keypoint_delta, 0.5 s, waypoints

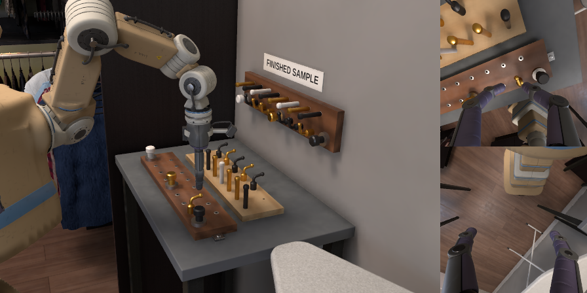R -361 318 513, 0 100 0, 59 0 81, 126, tips 0 -74 146, 0 74 147. L -44 462 968, 0 100 2, 7 2 -100, 28, tips 0 23 145, 0 -22 146. Base. Camera 1423, 0 36 93, 100 -1 0

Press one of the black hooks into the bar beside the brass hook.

R501500501 L545491539536500516457500480t500500500i500500500 B500500500
